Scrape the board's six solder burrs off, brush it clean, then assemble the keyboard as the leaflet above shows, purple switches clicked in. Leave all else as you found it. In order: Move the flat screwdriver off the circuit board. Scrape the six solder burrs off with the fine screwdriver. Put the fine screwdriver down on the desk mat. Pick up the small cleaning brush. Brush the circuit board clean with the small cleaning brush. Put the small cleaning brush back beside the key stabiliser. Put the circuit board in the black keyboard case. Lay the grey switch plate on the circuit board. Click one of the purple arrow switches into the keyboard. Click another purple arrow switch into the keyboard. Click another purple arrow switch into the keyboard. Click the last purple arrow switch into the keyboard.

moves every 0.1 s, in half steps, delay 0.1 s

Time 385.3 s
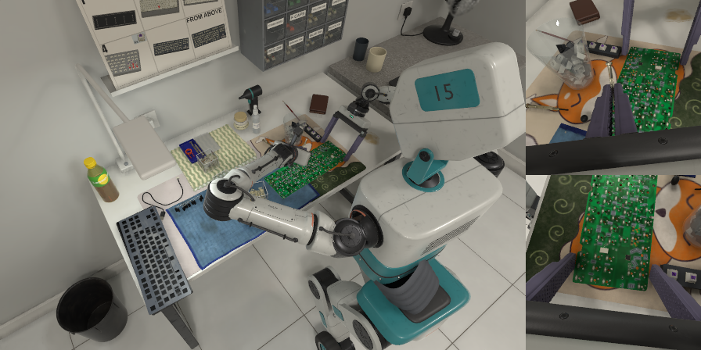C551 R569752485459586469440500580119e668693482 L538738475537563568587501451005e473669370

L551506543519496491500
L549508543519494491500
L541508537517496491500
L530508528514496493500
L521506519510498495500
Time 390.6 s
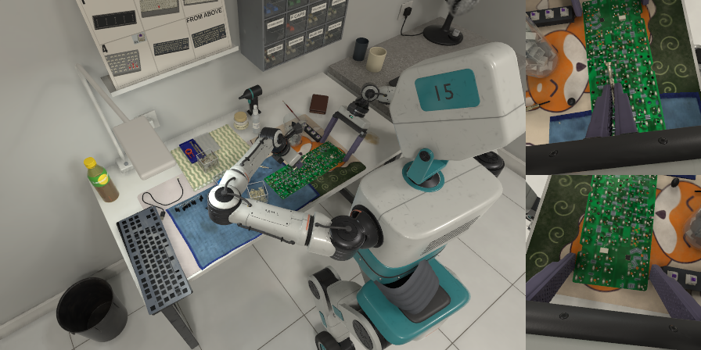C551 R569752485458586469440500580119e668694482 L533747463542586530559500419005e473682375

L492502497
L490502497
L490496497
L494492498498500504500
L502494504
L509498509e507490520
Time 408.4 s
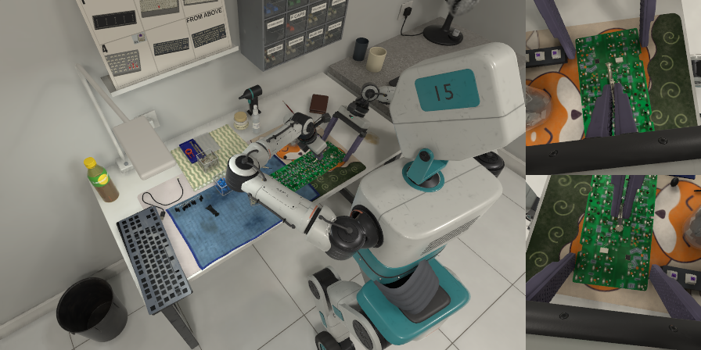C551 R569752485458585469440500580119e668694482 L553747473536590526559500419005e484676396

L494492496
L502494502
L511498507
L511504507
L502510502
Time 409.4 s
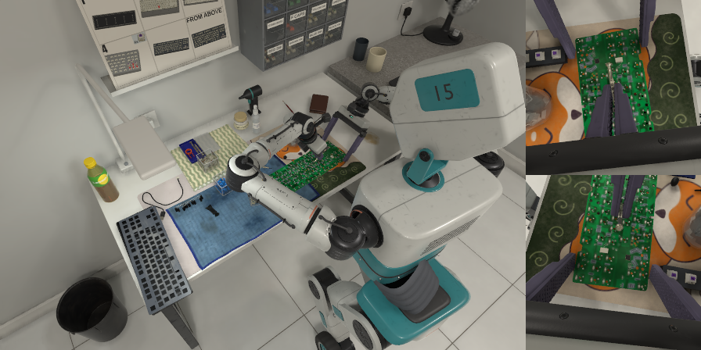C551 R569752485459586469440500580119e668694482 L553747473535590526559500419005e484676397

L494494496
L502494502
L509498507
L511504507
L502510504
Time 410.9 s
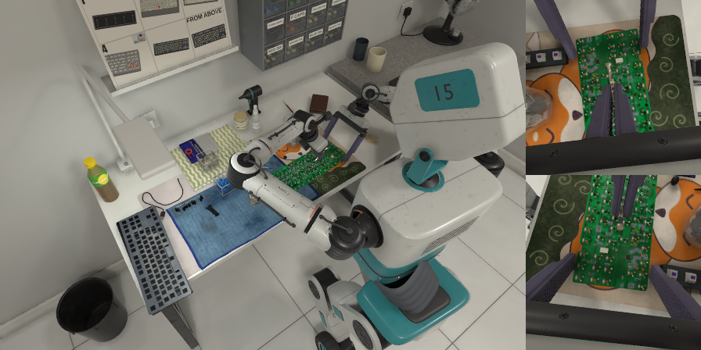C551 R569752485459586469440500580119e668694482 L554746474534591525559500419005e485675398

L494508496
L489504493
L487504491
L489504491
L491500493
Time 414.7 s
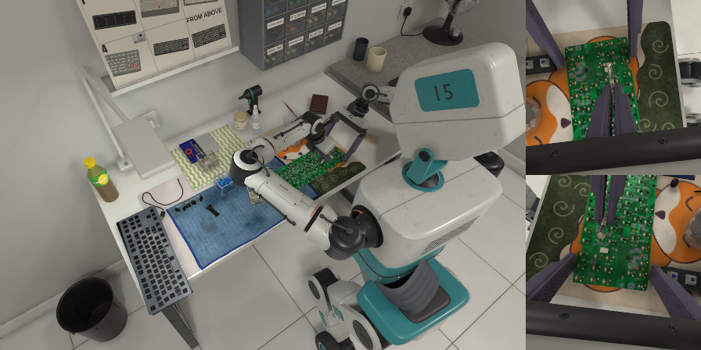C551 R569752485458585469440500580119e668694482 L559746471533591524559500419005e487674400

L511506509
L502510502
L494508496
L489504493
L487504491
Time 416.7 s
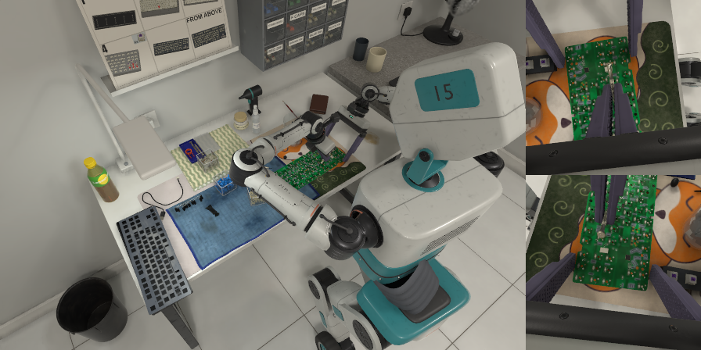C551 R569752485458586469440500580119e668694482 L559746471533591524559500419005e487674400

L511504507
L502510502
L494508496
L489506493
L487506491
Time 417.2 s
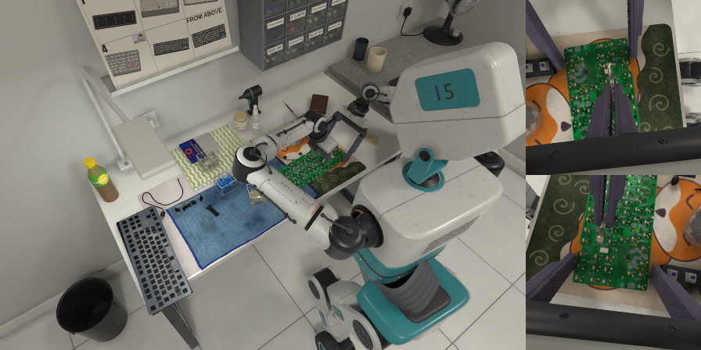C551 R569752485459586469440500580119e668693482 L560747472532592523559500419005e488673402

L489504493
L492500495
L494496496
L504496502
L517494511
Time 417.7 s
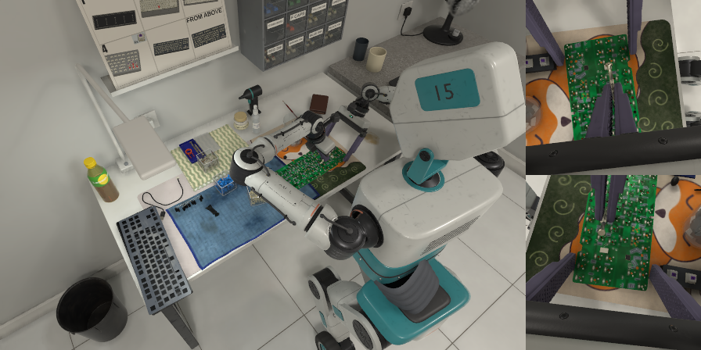C551 R569752485459586469440500580119e668693482 L559746470532592523559500419005e487673400

L513498509
hold
hold
hold
L497500512
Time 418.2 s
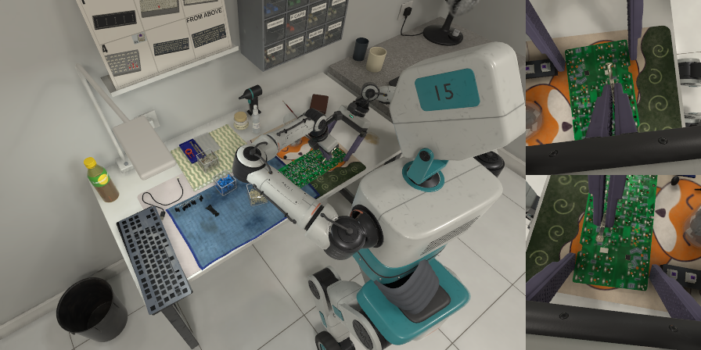C551 R569752485459586469440500580119e668693482 L561745472532592523559500419005e489673402

L495502522498500502500
L498504524498500504500
L497502522498500504500
L497502514
hold
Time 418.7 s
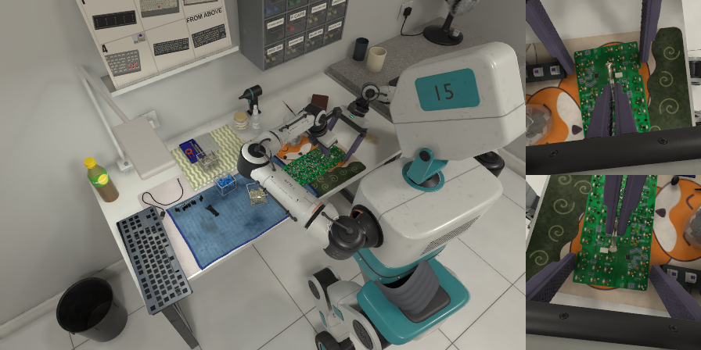C551 R569752485459586469440500580119e668693482 L560746477530593521559500419005e492674405

L500500500
hold
hold
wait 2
L498500502
hold
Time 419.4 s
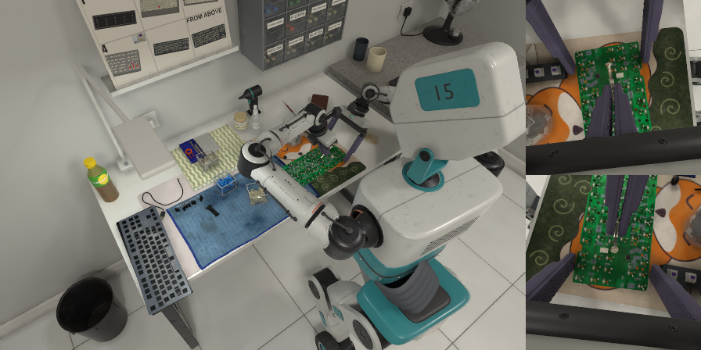C551 R569752485459586469440500580119e668693482 L560746477530593522559500419005e492674406

hold
hold
L502506500
L500512498
L496510496
L491504493
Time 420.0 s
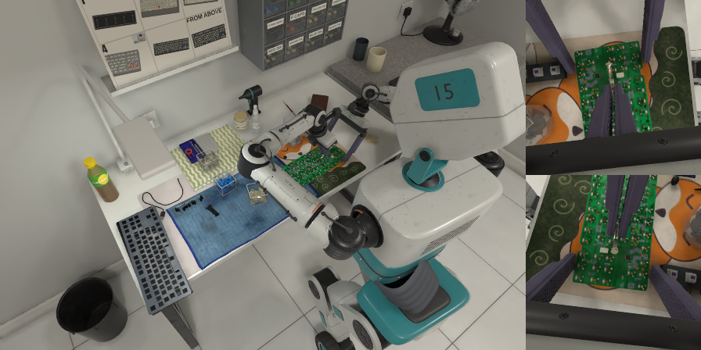C551 R569752485459586469440500580119e668693482 L560747477530593522559500419005e492674406

L489506493e493494490
L489506493
hold
hold
L494506496
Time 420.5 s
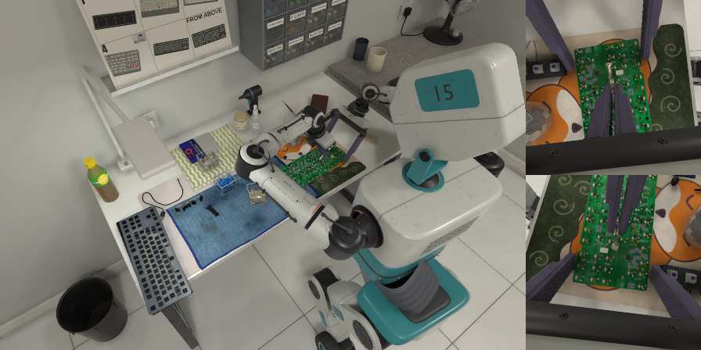C551 R569752485459586469440500580119e668694482 L559747476531592522559500419005e491674404

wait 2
L492504495
L489500493
L490496495
L494492496
L502492504
L511498509
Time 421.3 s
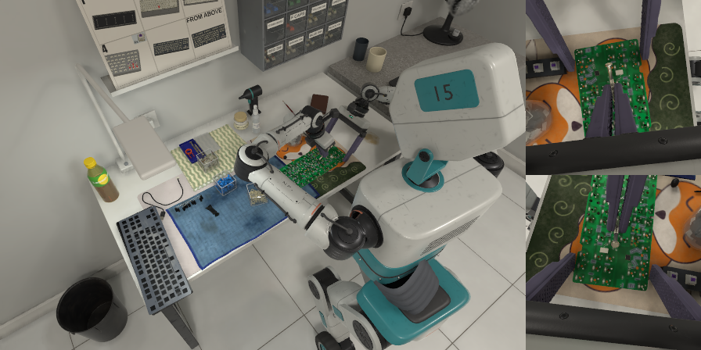C551 R569752485458585469440500580119e668694482 L558746476531592522559500419005e490674403

L511506507
L500510502
L494508496
L489504493
L487502493
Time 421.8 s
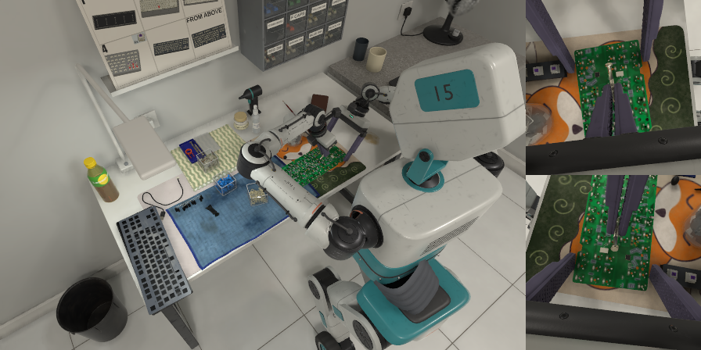C551 R569752485459586469440500580119e668694482 L559747477530593522559500419005e492674405

L489502493
L492498495
L494494496
L502494502
L511498507
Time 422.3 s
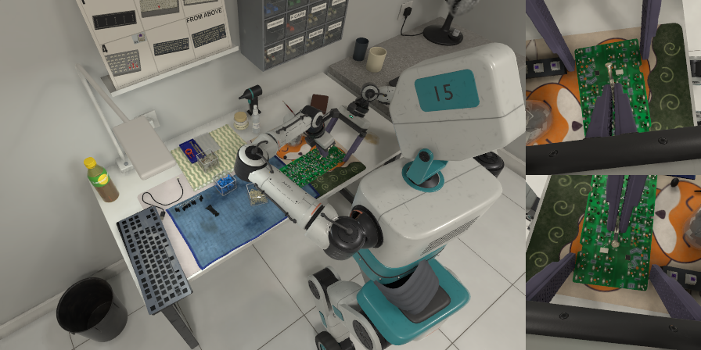C551 R569752485458586469440500580119e668694482 L558746476531592522559500419005e490674404

L513504509
L502510504
L494508496
L489504491
L487504491
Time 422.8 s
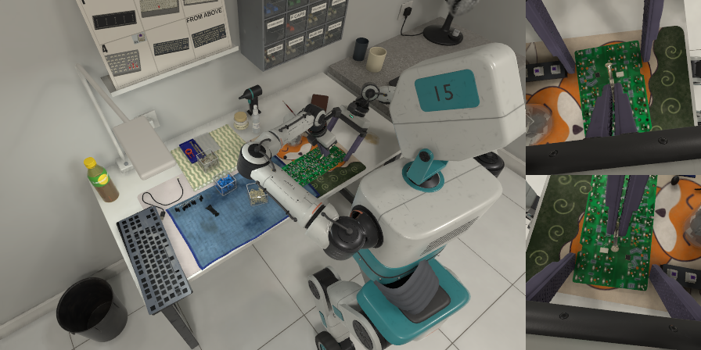C551 R569752485459586469440500580119e668694482 L560746477530593522559500419005e492674405

L489502493
L492498495
L494494496
L502494502e509490507
L513498509e515488513
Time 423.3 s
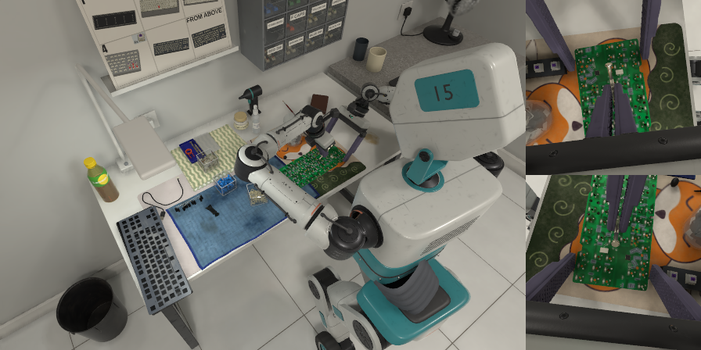C551 R569752485459586469440500580119e668694482 L558746476531593522559500419005e490674403

L513506509
L502510502
L492508497
L487504493
L487504491
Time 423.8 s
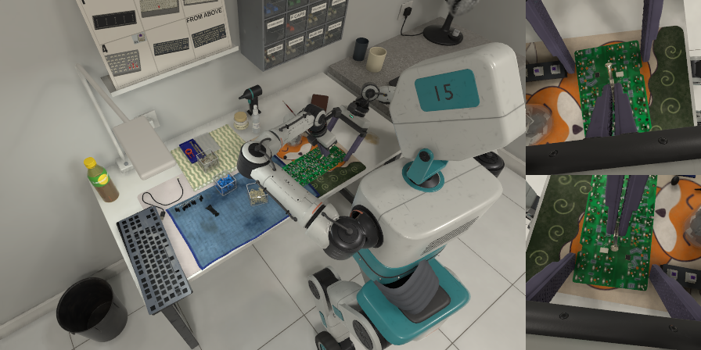C551 R569752485459586469440500580119e668694482 L559746477530593522559500419005e492673405

L491504493
L494498494
L498494498
L511492507
L517496513
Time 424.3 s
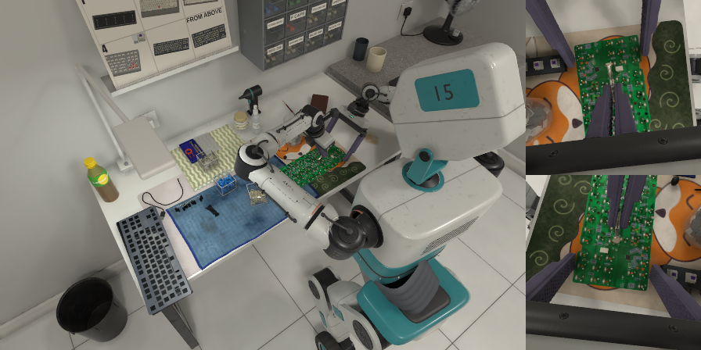C551 R569752485459586469440500580119e668694482 L558746476530593522559500419005e490673404

L513498509
hold
hold
L500500500
L500500502502498498500
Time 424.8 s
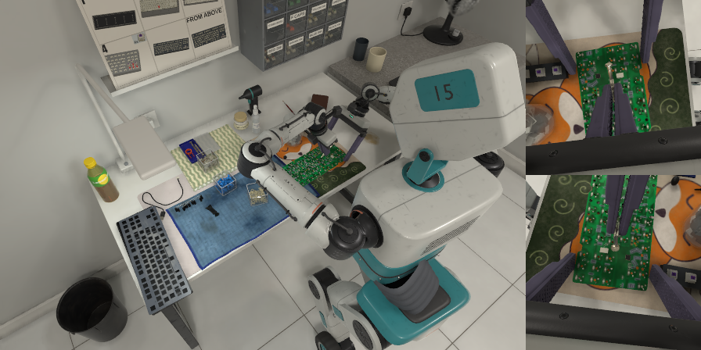C551 R569752485459586469440500580119e668694482 L560745477530593522559500419005e492673406

L497498508509492491500
L491494513519484485500
L487490519528476476500
L484488525536472470500e450524437
L482488527538470467500e451528433
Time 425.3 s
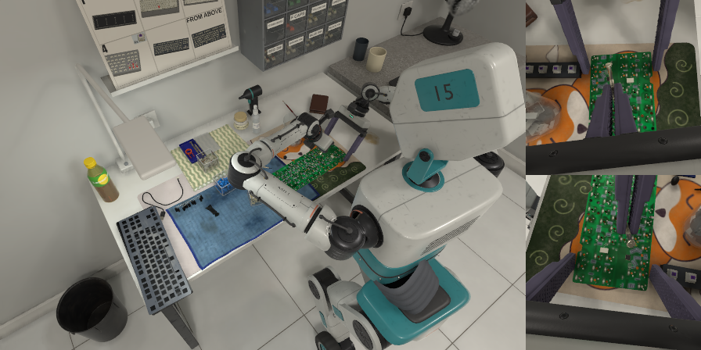C551 R569752485459586469440500580119e668694482 L558743481538583542571504429005e485676398

L482488525538470467500e462544442
L483492521536472470500e466570446
L483492519534476474500
L485492515527480480500
L489494511517486485500
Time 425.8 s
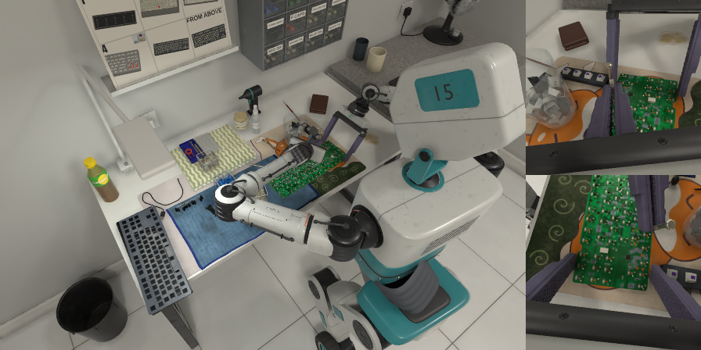C551 R569752485459586469440500580119e668694482 L553741487541551575587502451005e475691383

L492498507510492493500
hold
L500500502500500500500
hold
hold
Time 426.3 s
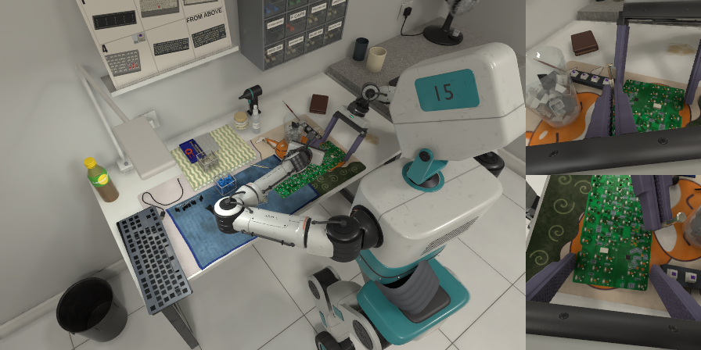C551 R569752485459586469440500580119e668694482 L552740488540545580589500455005e475701379

L492484497496502504500
L481470491493506509500
L467486480485514517500
L452508473480518523500
L438514472478518528500
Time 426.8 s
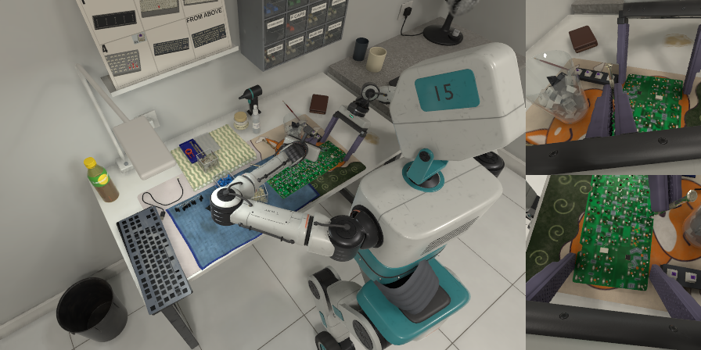C551 R569752485459586469440500580119e668694482 L546737485541554573586505449005e473688378

L432514470476520530500e501448486
L431516464474522532500
L429516461472526534500
L425516461470526534500
L423516459470526534500
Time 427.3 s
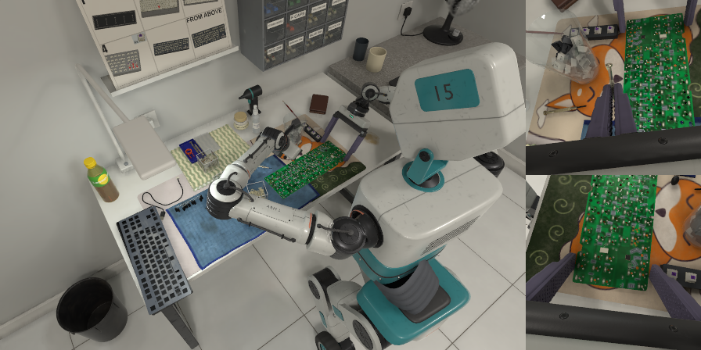C551 R569752485459586469440500580119e668694482 L527741475533580549570514430005e473675374

L421516459470526536500e511478521
L419516459470526536500e514474523
L417514461470526538500e516476527
L417512461470524538500e516480529
L417512459470524536500e516484529
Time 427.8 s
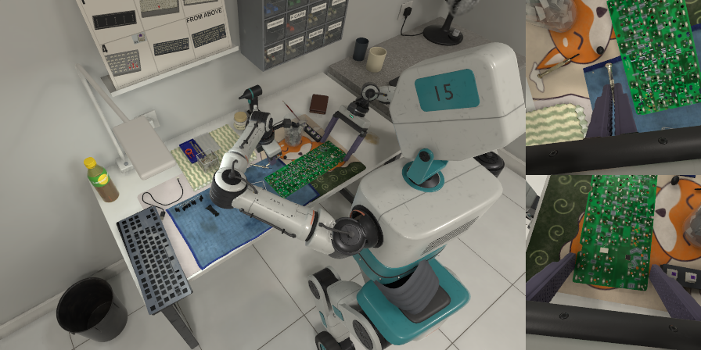C551 R569752485459586469440500580119e668694482 L505744464512597519545511412005e476669379

L417512461472524536500e516486527
L426514467474522534500e516488525
L446522478482516523500e511496521
L469532486489510515500
L485530493
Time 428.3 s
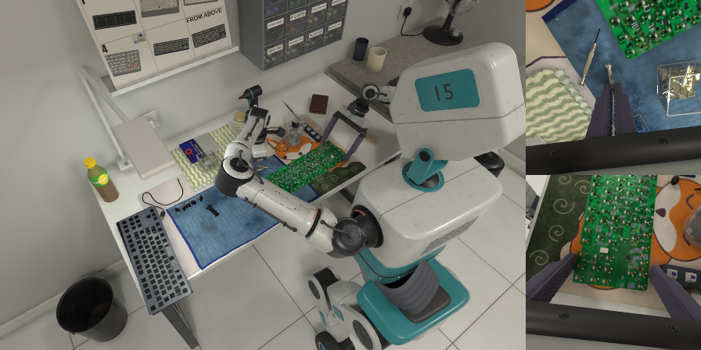C551 R569752485459586469440500580119e668694482 L486749456487599497526501403005e480666385

L498522498
hold
L500504502
hold
hold
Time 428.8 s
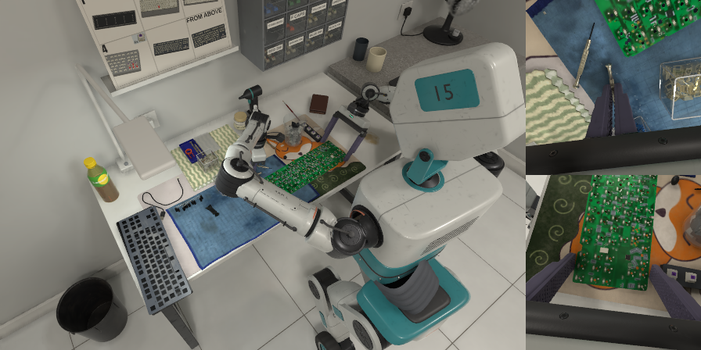C551 R569752485459586469440500580119e668694482 L485753455485599496525500403005e480668387

L500500500500500500512
hold
hold
hold
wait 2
L500478500500500500523
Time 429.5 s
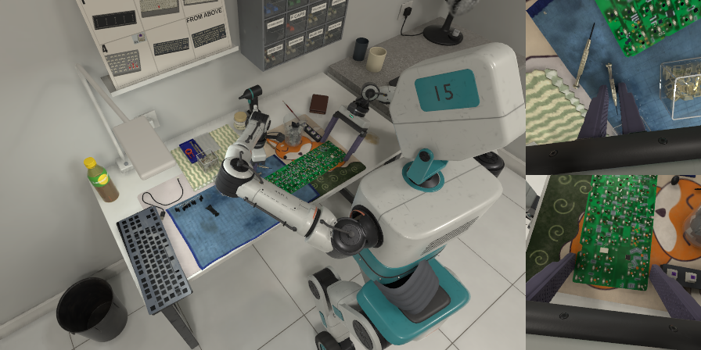C551 R569752485459586469440500580119e668694482 L485753455485599496525500403017e480668387

L500452498
L493438492500506498500
L485438481498516498500
L467458460498530496500e482488447
L452482441497544492500e473500426
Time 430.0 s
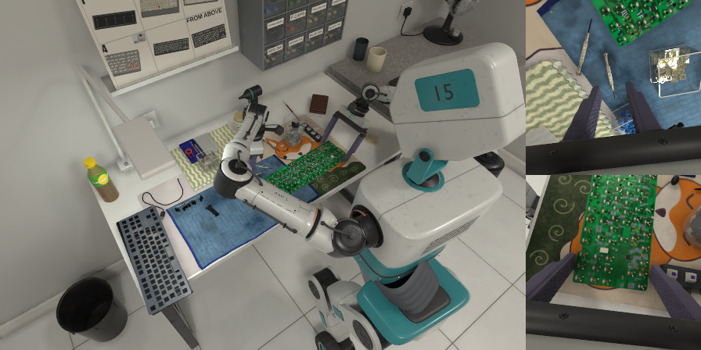C551 R569752485459586469440500580119e668694482 L484742454485599497521500402040e479664382

L445498432497552492500
L445502432497554492500
L447502429495552492500
L445502430495552492500
L445502430497554492500
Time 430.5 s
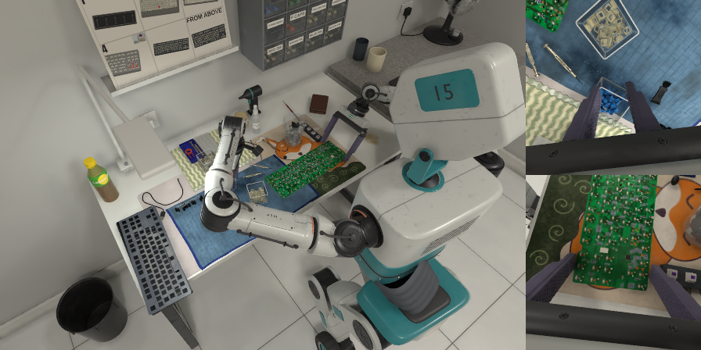C551 R569752485459586469440500580119e668694482 L470738437491600500477498403040e472668359

L447502429497552492500
L449504433495550492500
L454510443498544494500e501514460
L472522464498528496500
L489530487
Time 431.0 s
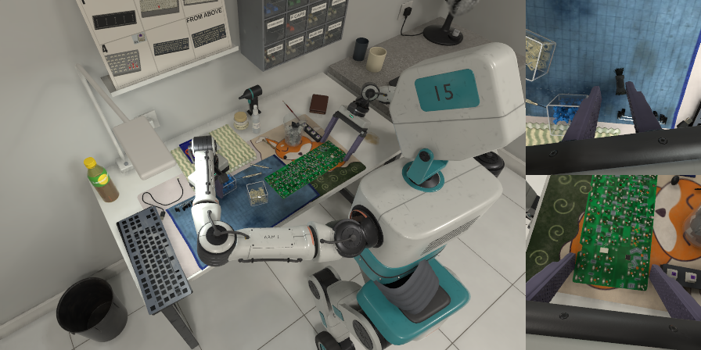C551 R569752485459586469440500580119e668693482 L455740416500600501431500428040e471675342

L498522498498502500500
L500506500
hold
hold
L498516504500498500487
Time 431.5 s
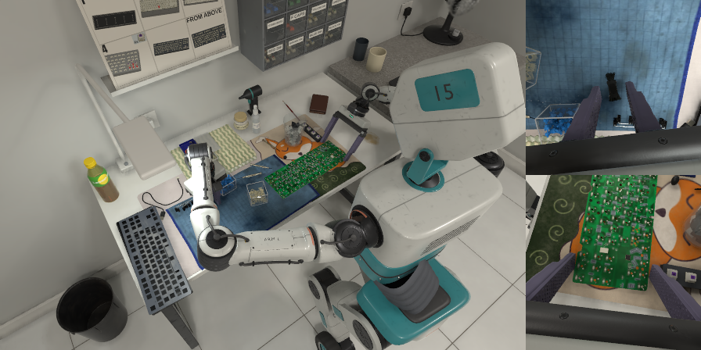C551 R569752485459586469440500580119e668693482 L453744414500600500427500431040e471676341

L497532508500496500500
L497536508500496502500
L498530506500496502500
L500522504
L500514502
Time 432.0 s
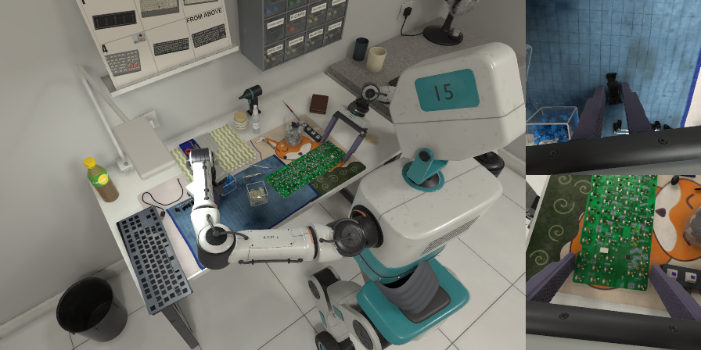C551 R569752485459586470440500580119e668693482 L453751416500600500429499429027e470678343

L498510502
L498510500
L500506500
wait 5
L500502500500500500490
L500502500500500500490
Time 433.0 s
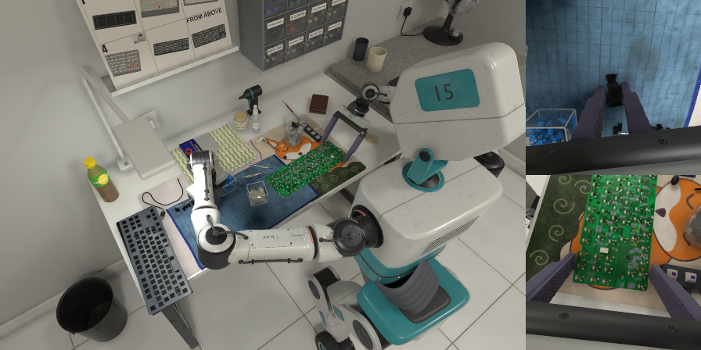C551 R569752485459586470440500580119e668693482 L453753416499600500430500429027e470678343

L500500500500500500490
L500500500500500500491
L500502500500500500491
L500502500500500500491
L500500500500500500491
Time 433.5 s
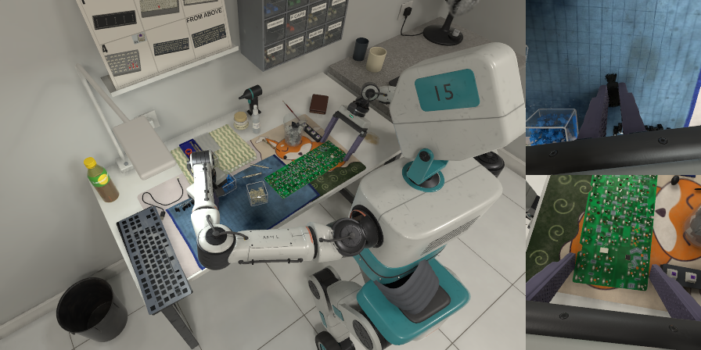C551 R569752485459586470440500580119e668693482 L453753416499600500430500429017e470678343

hold
hold
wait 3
L500478500
L506452502500498498500
L527436514501488490500
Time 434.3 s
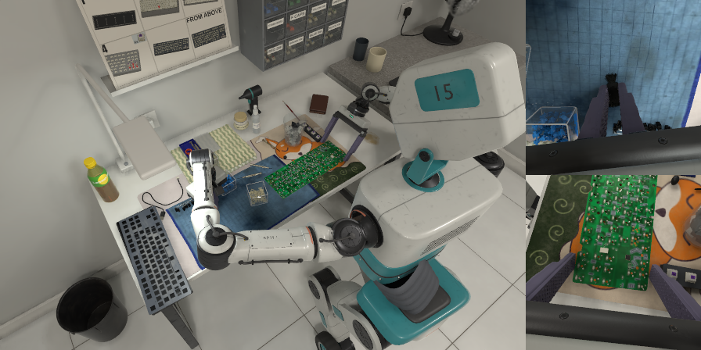C551 R569752485459586470440500580119e668693482 L453750416500600500430500429016e470678343

L550434529503476484500e501476518
L573440539505468478500e501476520
L587450546506462472500e501484518
L596460552508456467500e501490514
L598466554508454467500e501494508
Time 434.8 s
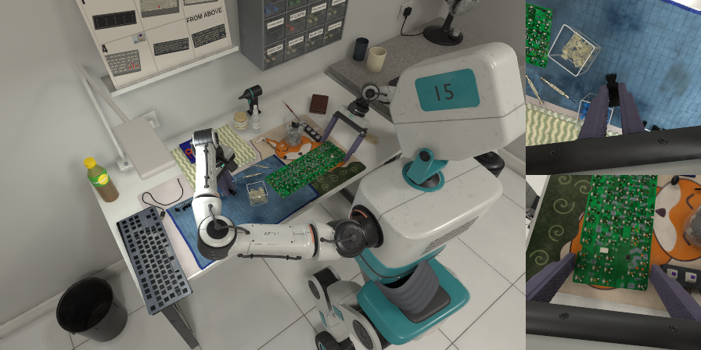C551 R569752485459586469440500580119e668693482 L471734426518598507454515412016e471673346

L600474555508456467500e500498504
L600482557508456465500e500500500
L598490560510454465500
L598500560510452467500
L596510558510452467500
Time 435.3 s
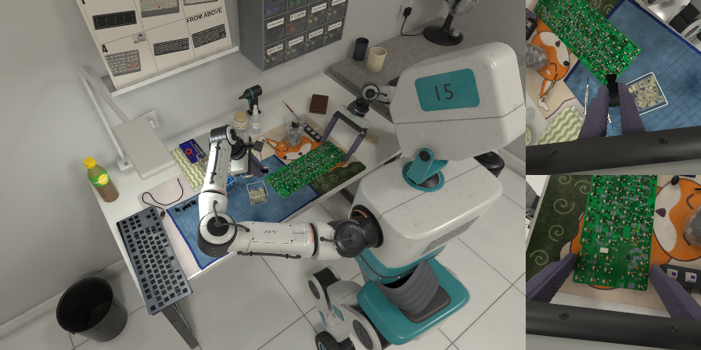C551 R569752485459586469440500580119e668693482 L499728441540588527503529404016e471672348

L594518558510454467500e498512500
L590530558510456467500e499508508
L584540555508458469500
L565552542506466476500
L544560529507478484500
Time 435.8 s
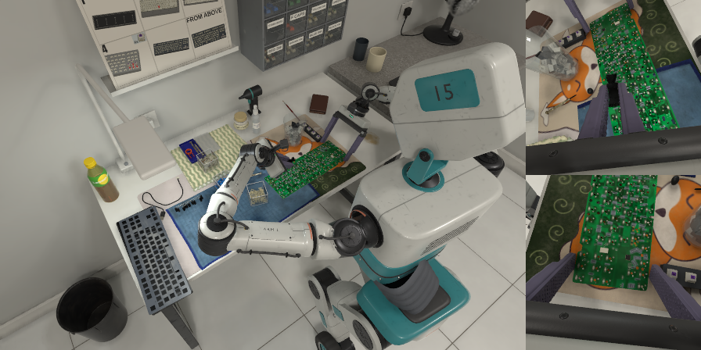C551 R569752485459586469440500580119e668693482 L523736457547572551549527417016e470675350

L523554514505488492500
L506540504
L500522498500500500500
hold
hold
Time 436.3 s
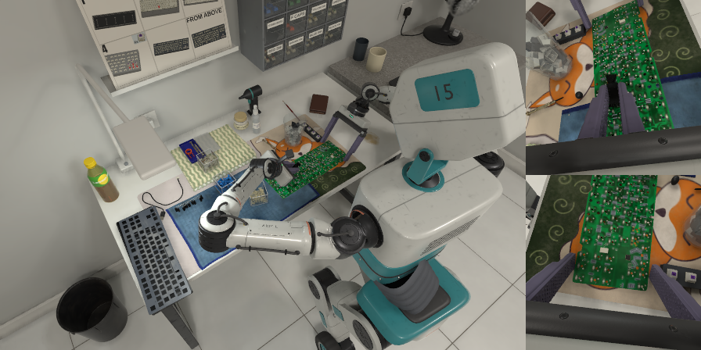C551 R569752485459586469440500580119e668693482 L528746459547568557557526422016e470679354

hold
L500504502
L500508502
L500508500
L500506500
Le500492502
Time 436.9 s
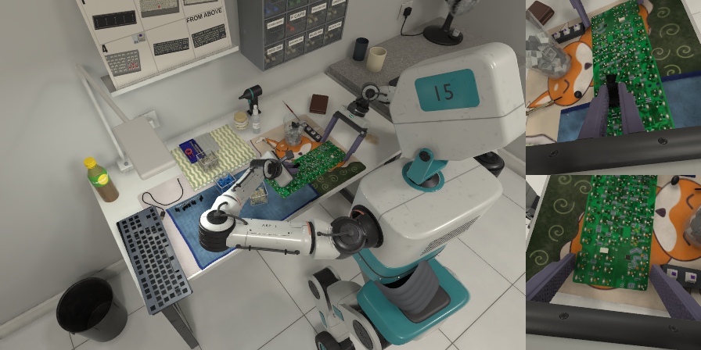C551 R569752485459586470440500580119e668693482 L528748459547568557557526422016e470679355

hold
hold
hold
L498502504
L498504506
L497504508
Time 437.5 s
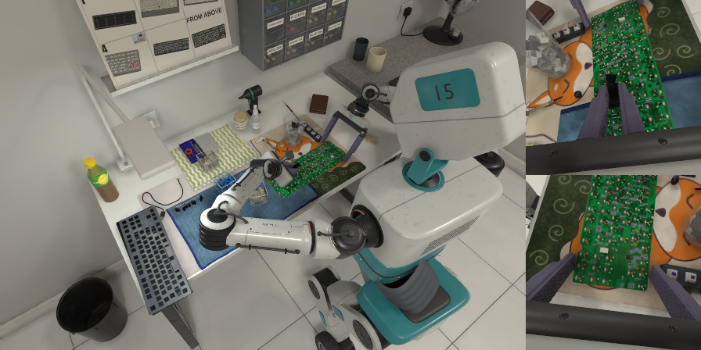C551 R569752485459586470440500580119e668693482 L528748459547568557557526422016e470678355

L497504508
L494504506
L494504506
L495504508
L495504508500500502500
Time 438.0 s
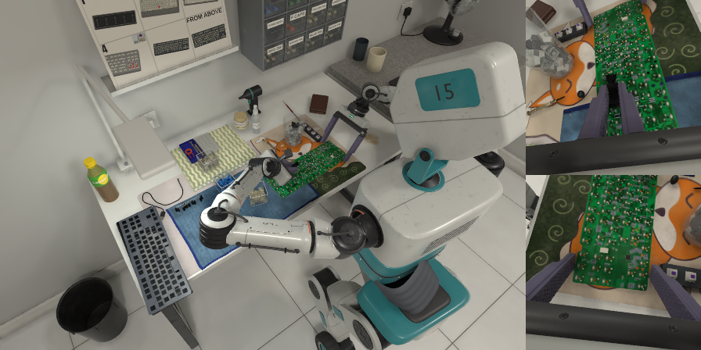C551 R569752485459586470441500581119e668693482 L527748461547568557557526422016e470679356

L494504506
L494504506
L494504506
L494504506
L494504506
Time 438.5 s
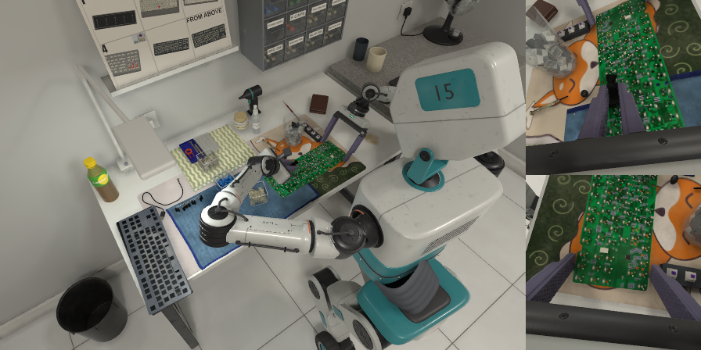C551 R569752485459586470441500581119e669693482 L526748463547568557557526422016e470679358

L493504509
L493504509
L494504506
L494504506
L494504506
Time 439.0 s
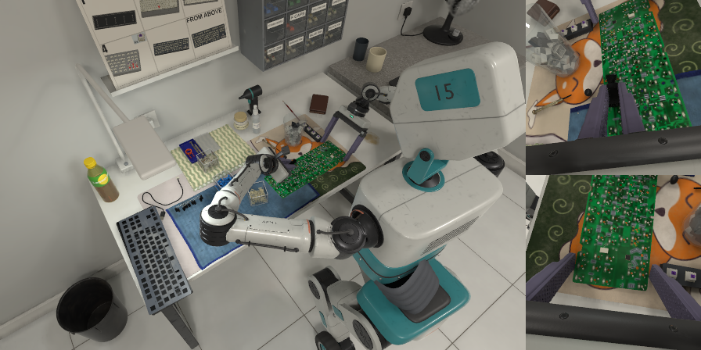C551 R569752485459586470441500581119e669693482 L525748464547568557557526422016e470679359

L495504508
L495504508
L494504506
L494504506
L494504506
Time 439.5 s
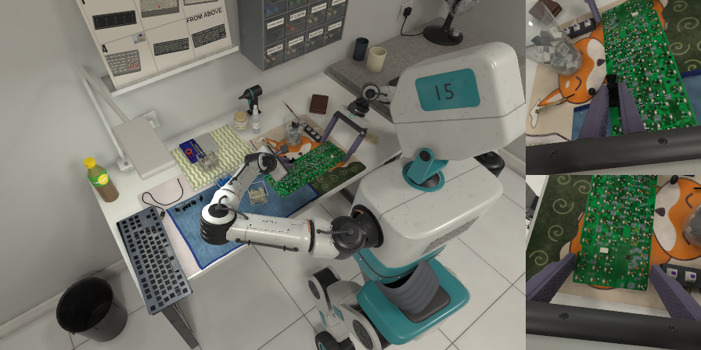C551 R569752485459586470441500581119e669693482 L523748466547568557557526422016e470680360

L494504506
L494504506
L495504508
L495504508
L494504506
